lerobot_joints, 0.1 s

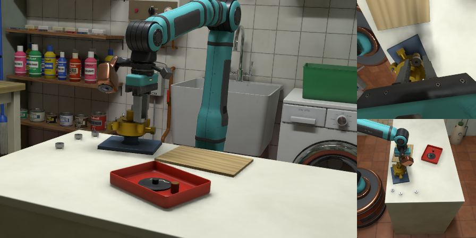R joints -5 -10 113 0 76 84, 548 38 103, 0 -1 -100, 98 18 0, 31. Camera 1495 763 351, -83 -52 -21, -54 84 6
{"j1.pos": -4.6, "j2.pos": -9.7, "j3.pos": 113.4, "j4.pos": -0.4, "j5.pos": 76.3, "j6.pos": 84.0, "grip.pos": 28}

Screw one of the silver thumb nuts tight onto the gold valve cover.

{"j1.pos": -4.4, "j2.pos": -9.7, "j3.pos": 113.3, "j4.pos": 0.0, "j5.pos": 76.5, "j6.pos": 50.7, "grip.pos": 28}
